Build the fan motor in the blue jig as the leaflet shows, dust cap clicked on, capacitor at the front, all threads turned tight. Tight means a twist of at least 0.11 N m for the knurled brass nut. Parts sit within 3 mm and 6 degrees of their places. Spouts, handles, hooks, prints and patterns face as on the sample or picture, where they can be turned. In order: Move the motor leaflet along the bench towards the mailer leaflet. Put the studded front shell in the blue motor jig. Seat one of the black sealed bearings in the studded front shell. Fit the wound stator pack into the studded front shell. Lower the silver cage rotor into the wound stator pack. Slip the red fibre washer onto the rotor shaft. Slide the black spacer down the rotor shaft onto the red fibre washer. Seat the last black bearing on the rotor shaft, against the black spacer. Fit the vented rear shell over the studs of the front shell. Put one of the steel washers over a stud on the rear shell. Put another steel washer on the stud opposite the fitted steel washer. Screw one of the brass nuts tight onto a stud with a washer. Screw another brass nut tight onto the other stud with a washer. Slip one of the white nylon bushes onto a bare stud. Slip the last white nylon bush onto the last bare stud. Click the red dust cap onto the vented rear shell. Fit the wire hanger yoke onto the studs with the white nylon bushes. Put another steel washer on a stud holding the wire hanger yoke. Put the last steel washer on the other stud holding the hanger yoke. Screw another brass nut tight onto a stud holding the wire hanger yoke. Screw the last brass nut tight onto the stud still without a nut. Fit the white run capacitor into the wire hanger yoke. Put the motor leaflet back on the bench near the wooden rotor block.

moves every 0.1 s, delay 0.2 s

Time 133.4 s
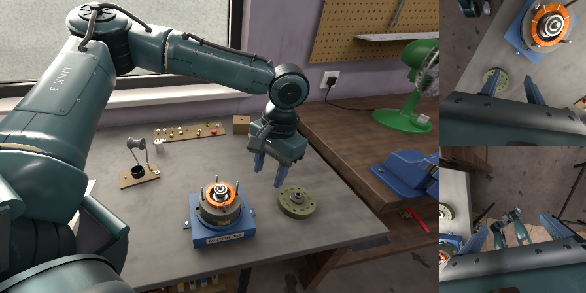C538 R598564262500600501558500418110e627530195 L530588332500600499442501582055e455515339

L543530510500515500540
L535529508501512500532
L526527506501509499500
L513517504
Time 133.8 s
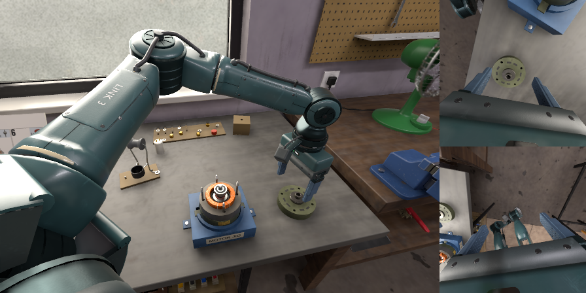C538 R598564262500600501558500418110e627530195 L548600336499600499462501592091e474524339

L504506501
hold
hold
hold
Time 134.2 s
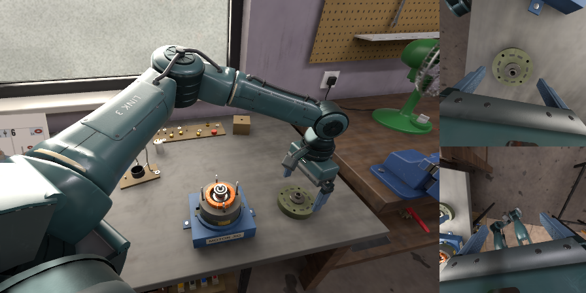C538 R598564262500600501558500418110e627530195 L553605337500600499467501594110e481529338

hold
L499509500
L499518500e503506500
L499523500
L500521500
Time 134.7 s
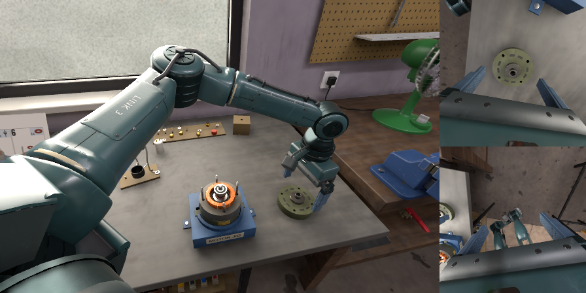C538 R598564262500600501558500418110e627530195 L553606337500600500467501594110e481530339

L500520500
L500516500
L500510500
L500505500
